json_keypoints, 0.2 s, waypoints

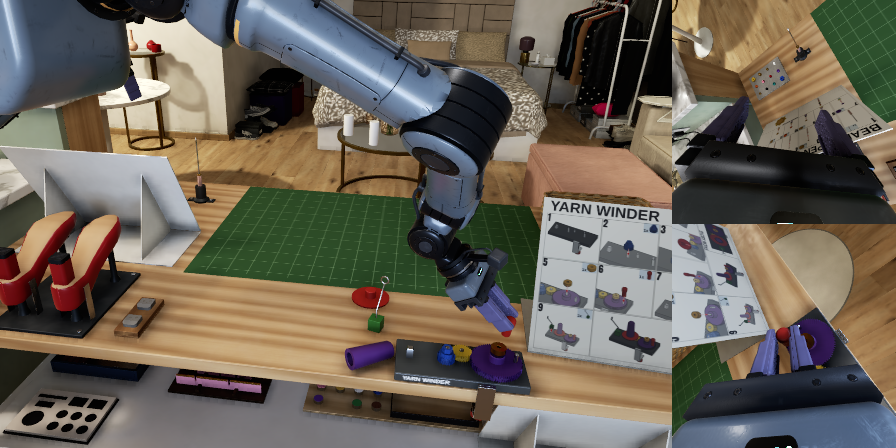R 396 -610 111, 16 -66 -73, -95 9 -30, 19. L 533 335 411, 51 24 -83, -34 -83 -45, 94. Base. Camera -446 -650 661, 83 36 -43, 41 -91 2
{"right": {"points": [376.0, -530.7, 198.9, 414.4, -611.9, 117.0, 377.1, -608.3, 105.3]}, "left": {"points": [471.0, 307.1, 509.8, 513.3, 288.2, 385.3, 551.9, 382.6, 436.3]}, "base": [0.0, 0.0, 0.000]}

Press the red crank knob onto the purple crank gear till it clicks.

{"right": {"points": [370.6, -535.8, 193.9, 401.8, -616.8, 110.4, 382.2, -617.4, 106.1]}, "left": {"points": [470.9, 307.1, 509.8, 513.1, 288.3, 385.2, 551.7, 382.6, 436.3]}, "base": [-0.1, 0.2, 0.000]}
